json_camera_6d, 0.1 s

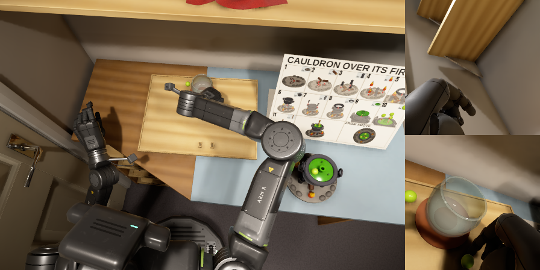R 21 -107 1017, 4 37 93, 62 -74 27, 10, tips 15 29 125, 15 64 126, 6 43 74, -10 40 66, -21 39 60. L -357 -82 884, -24 -78 59, 13 57 81, 22, tips 15 -21 124, 15 -72 125, 7 -43 74, -10 -40 66, -22 -39 60. Base. Camera 927, -4 -37 -93
{"right": {"position": [0.021, -0.107, 1.017], "rotation": [-0.786, -0.563, 0.258, 0.618, -0.739, 0.270], "gripper": 0.010, "thumb": [0.015, 0.029, 0.125], "index": [0.015, 0.064, 0.126], "middle": [0.006, 0.043, 0.074], "ring": [-0.010, 0.040, 0.066], "little": [-0.021, 0.039, 0.060]}, "left": {"position": [-0.357, -0.082, 0.884], "rotation": [0.963, -0.266, 0.035, 0.129, 0.573, 0.810], "gripper": 0.022, "thumb": [0.015, -0.021, 0.124], "index": [0.015, -0.072, 0.125], "middle": [0.007, -0.043, 0.074], "ring": [-0.010, -0.040, 0.066], "little": [-0.022, -0.039, 0.060]}, "base": [0.000, 0.000, 0.000]}

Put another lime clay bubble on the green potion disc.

{"right": {"position": [0.021, -0.107, 1.017], "rotation": [-0.785, -0.563, 0.258, 0.618, -0.738, 0.270], "gripper": 0.003, "thumb": [0.015, 0.034, 0.125], "index": [0.016, 0.057, 0.126], "middle": [0.006, 0.043, 0.074], "ring": [-0.010, 0.041, 0.065], "little": [-0.021, 0.039, 0.060]}, "left": {"position": [-0.357, -0.082, 0.884], "rotation": [0.963, -0.266, 0.035, 0.129, 0.573, 0.809], "gripper": 0.022, "thumb": [0.015, -0.022, 0.124], "index": [0.015, -0.072, 0.125], "middle": [0.007, -0.043, 0.074], "ring": [-0.010, -0.040, 0.065], "little": [-0.021, -0.039, 0.059]}, "base": [0.000, 0.000, 0.000]}
